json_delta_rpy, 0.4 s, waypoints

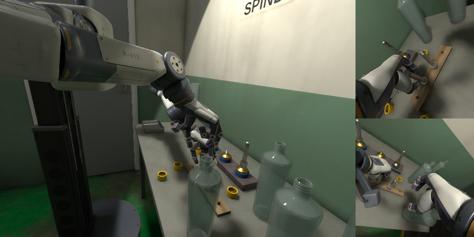R 439 -340 961, 0 0 -100, 100 0 0, 43, tips 15 18 124, 24 76 125, 6 76 125, -10 40 66, -21 39 59. L 498 -206 811, 4 -2 -100, -93 36 -4, 26, tips 15 -26 124, 24 -66 125, 6 -67 125, -10 -40 67, -21 -39 60. Base. Camera 304 -748 1166, 15 94 -30, 99 -15 4

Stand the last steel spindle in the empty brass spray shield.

{"right": {"position": {"x": 0.0, "y": 0.1, "z": 0.1}, "thumb": {"thumb_x": 0.1, "thumb_y": -0.3, "thumb_z": 0.0}, "little": {"little_x": 0.3, "little_y": 0.0, "little_z": 0.1}}, "left": {"position": {"x": 0.1, "y": 0.2, "z": 0.2}, "grip": 0.15, "thumb": {"thumb_x": 0.0, "thumb_y": -4.0, "thumb_z": 0.0}, "index": {"index_x": 0.0, "index_y": 7.3, "index_z": 0.0}, "middle": {"middle_x": 0.0, "middle_y": 7.5, "middle_z": 0.0}, "ring": {"ring_x": 0.1, "ring_y": 0.0, "ring_z": -0.4}, "little": {"little_x": -0.1, "little_y": -0.1, "little_z": -0.4}}}
